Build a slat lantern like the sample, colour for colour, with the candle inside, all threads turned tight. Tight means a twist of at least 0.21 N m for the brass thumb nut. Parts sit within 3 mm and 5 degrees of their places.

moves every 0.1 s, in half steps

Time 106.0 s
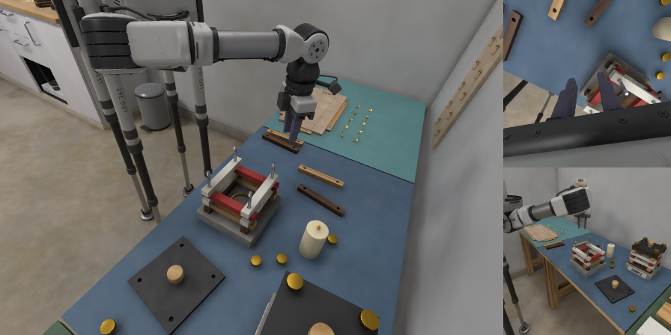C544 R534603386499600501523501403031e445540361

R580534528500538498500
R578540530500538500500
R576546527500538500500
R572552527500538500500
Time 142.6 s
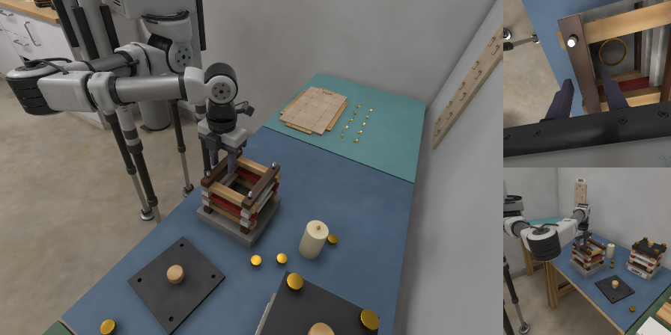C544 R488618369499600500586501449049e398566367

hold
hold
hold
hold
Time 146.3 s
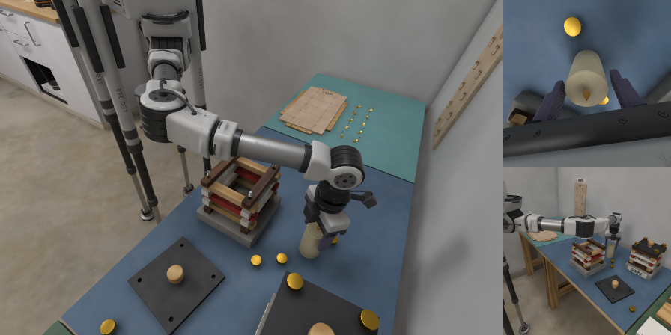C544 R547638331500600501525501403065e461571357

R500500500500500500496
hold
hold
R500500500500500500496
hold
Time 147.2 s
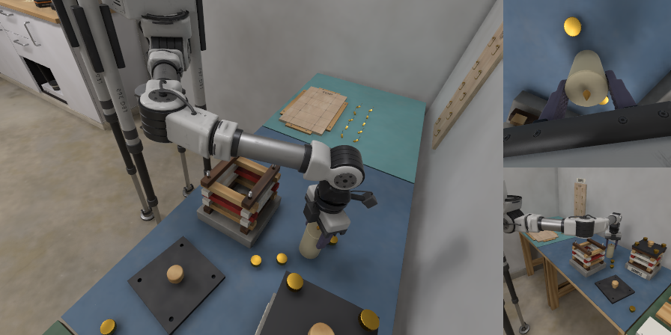C544 R547638331500600501525501403053e461571357

R500500500500500500496
R500496500
R500474500
R500448500500500500505
R500416500e498464502
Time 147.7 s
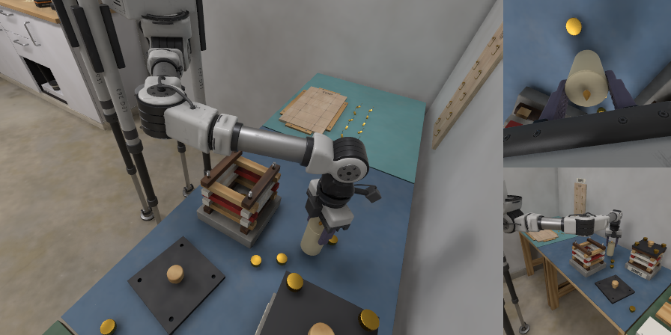C544 R547631331500600501525501403053e461569357

R498398502e500458502
R494386503
R485384509
R470390519
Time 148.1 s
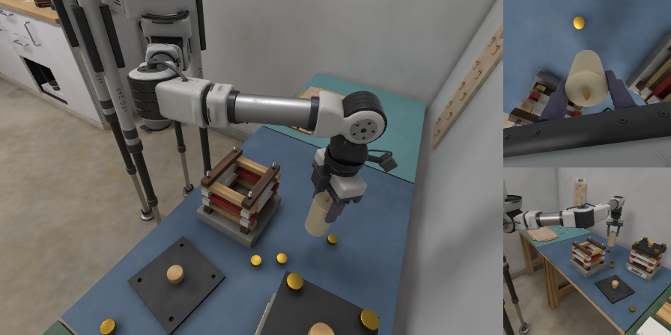C544 R545609332500600500525500403053e460559357

R457398528
R438414538
R425430549
R412452556
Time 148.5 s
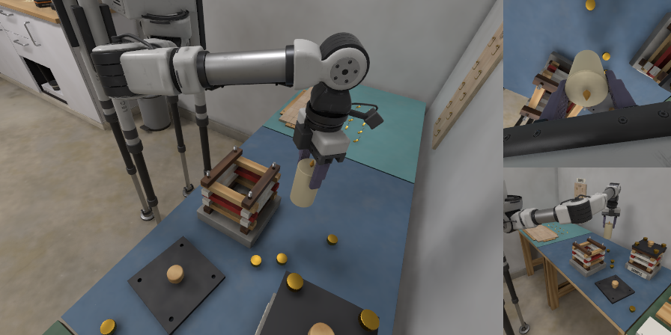C544 R533592340500600500525500403053e448550358

R406472559
R402488561
R401500563
R408506561
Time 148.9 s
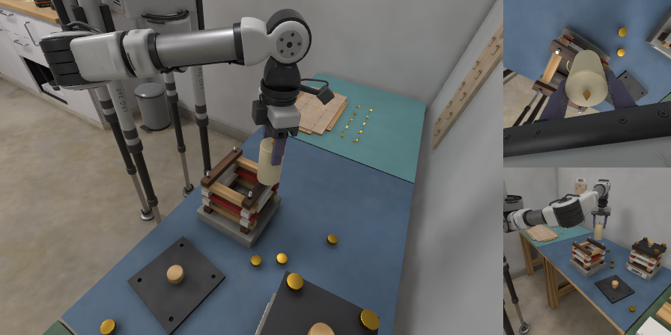C544 R513590353500600500525500403053e428547360

R414510556
R431508544
R451506531500500502500
R474504516
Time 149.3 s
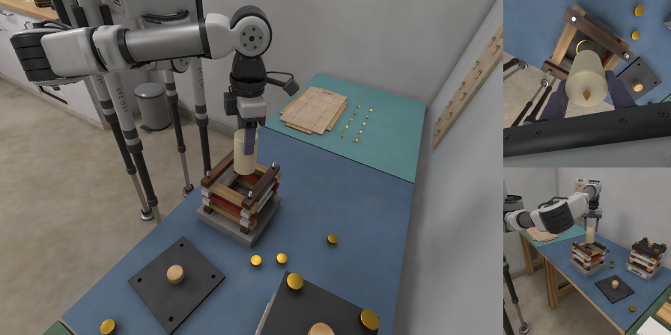C544 R501591361500600500525500403053e413548363

hold
R500500500
hold
hold
R500522500
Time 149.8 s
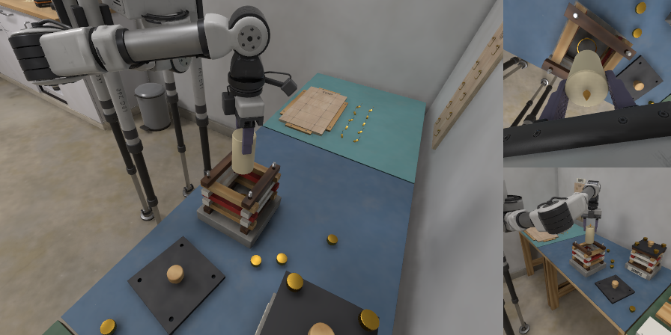C544 R501592361499600500525501403053e412548364

R500548500
R500578500
R500594500
R498602500
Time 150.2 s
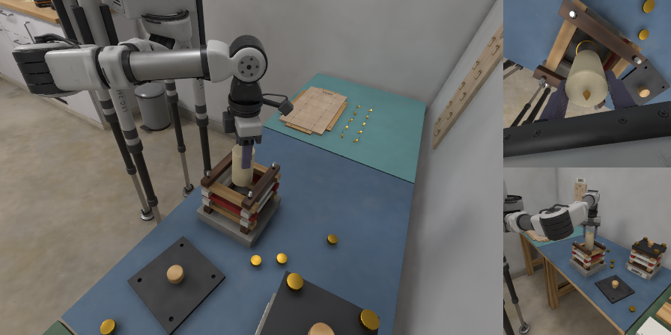C544 R501605361499600500525501403053e411555362

R498596500
R500578500
R500558500
R500540500
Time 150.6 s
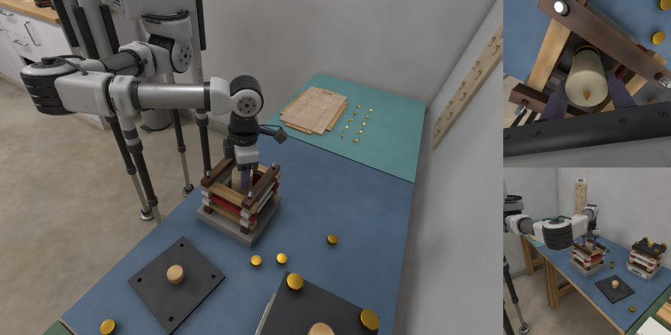C544 R500622361499600501525501403053e411562361

R500530500
R500522500e496518500
R500520500
R500512500
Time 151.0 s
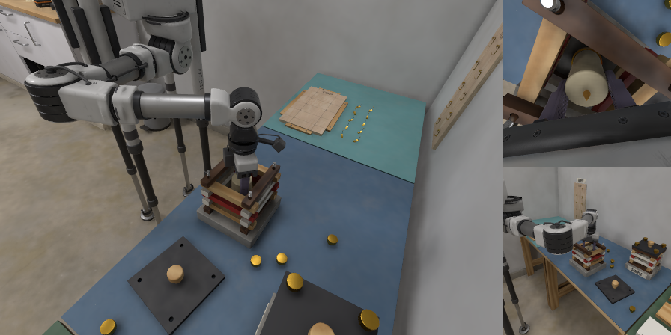C544 R500627361499600500525501403053e411566361

hold
R500500502
hold
hold
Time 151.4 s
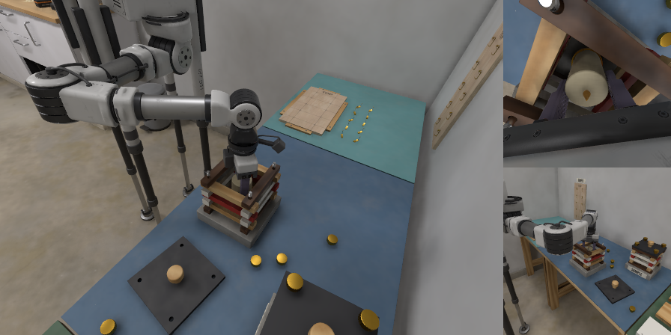C544 R500628361500600500525500403053e411566361

R500502500502500500510
R500502500502500500506
hold
R500500500500500500500
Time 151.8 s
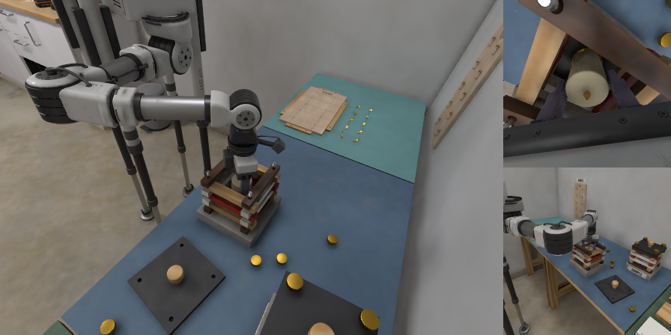C544 R500628361500600501525501403063e411566361

R500500500
hold
R500488500
R500464500
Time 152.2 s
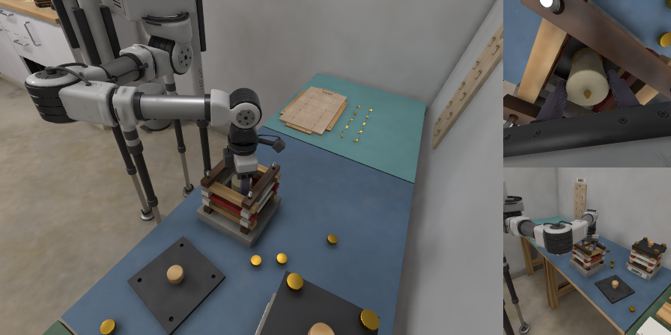C544 R500626361500600501525501403059e411566361

R496434496
R491410487500502500500
R477410466500504500500
R458432440500506500500
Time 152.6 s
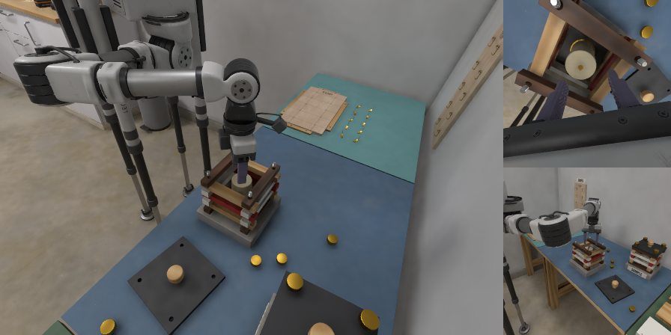C544 R497610357500600501523501403059e409558363

R442468418500508500500
R437498407500508500500
R437520405500508500500
R437534405500508502500
